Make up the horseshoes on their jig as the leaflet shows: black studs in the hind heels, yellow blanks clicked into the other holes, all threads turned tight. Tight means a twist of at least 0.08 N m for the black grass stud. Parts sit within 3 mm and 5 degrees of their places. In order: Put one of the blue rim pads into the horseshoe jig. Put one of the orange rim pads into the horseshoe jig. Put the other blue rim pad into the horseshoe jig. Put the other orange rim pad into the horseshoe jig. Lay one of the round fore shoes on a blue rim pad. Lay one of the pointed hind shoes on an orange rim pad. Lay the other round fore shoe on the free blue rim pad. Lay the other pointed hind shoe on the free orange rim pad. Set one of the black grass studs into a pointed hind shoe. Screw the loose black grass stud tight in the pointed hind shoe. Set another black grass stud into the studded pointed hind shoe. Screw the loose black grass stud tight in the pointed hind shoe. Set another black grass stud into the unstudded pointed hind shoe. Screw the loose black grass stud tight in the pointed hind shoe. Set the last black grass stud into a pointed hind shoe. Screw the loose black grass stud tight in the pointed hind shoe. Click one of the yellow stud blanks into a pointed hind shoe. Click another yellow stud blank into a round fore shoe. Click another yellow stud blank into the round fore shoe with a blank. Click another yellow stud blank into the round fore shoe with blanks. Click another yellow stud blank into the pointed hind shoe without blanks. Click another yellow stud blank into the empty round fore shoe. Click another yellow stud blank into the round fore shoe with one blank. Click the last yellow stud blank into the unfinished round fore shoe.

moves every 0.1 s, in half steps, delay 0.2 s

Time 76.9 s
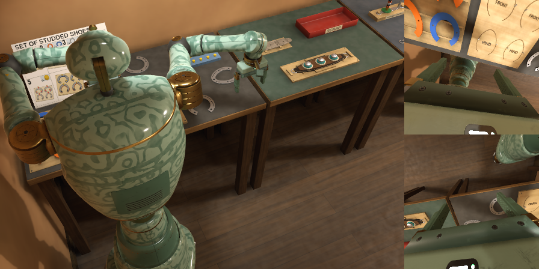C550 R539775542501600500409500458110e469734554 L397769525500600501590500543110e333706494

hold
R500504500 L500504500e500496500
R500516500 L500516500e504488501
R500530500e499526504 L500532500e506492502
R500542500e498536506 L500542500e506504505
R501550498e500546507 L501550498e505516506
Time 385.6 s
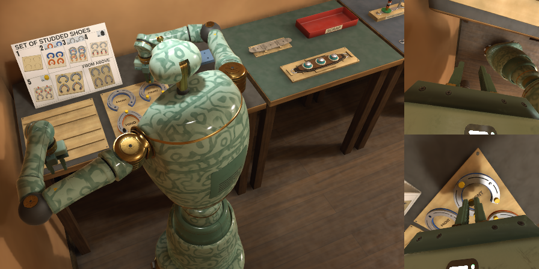C550 R425813589500600501599500488013e496749597 L357799458500600500593500538035e373746387

R432504421
R447510440
R468516463
R485518484
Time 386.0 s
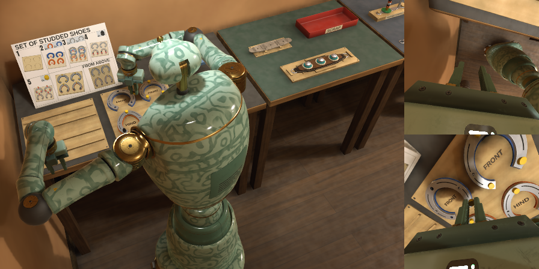C550 R410815570500600500599500488013e480751590 L357799458500600500593500538035e373746387

R496516495
R501510498
R502506501
hold
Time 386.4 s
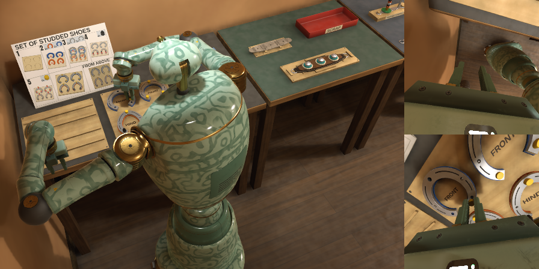C550 R408818569500600500599500488013e477753588 L357799458500600500593500538035e373746387

R500502500
hold
R501500498
hold
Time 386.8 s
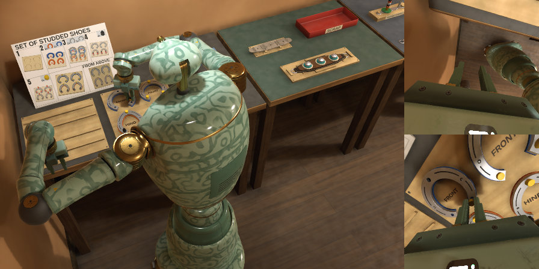C550 R408818569500600500599500488013e477753588 L357799458500600500593500538035e373746387

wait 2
R503506500
R503512500
R503514500
R501514498
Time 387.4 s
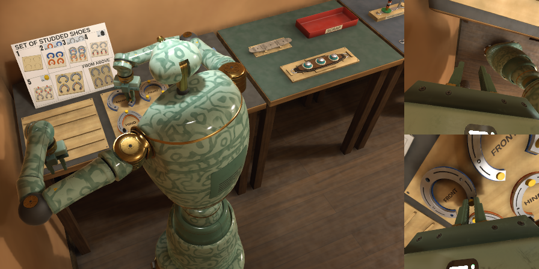C550 R409820569500600500599500488013e478754588 L357799458500600500593500538035e373746387

R501512498
R500510500
R500506500
hold
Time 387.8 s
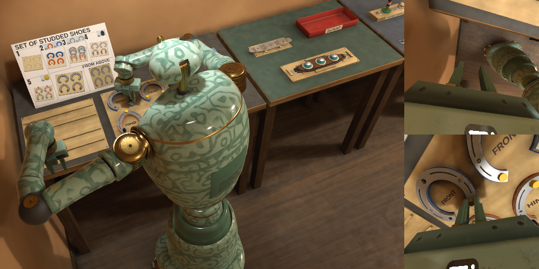C550 R409822569500600500599500488013e478756588 L357799458500600500593500538035e373746387

hold
R502512501
R502518501
R502522501
R502526501
hold
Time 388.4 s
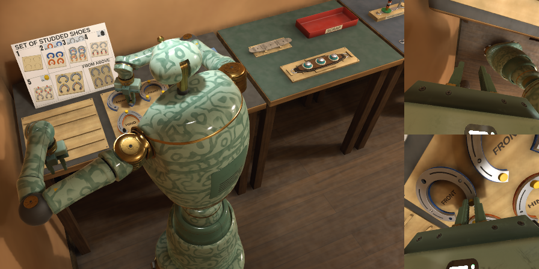C550 R409822569499600501599501488013e478756588 L357799458500600501593500538035e373745387

hold
R502518501
R502512501
R502508501
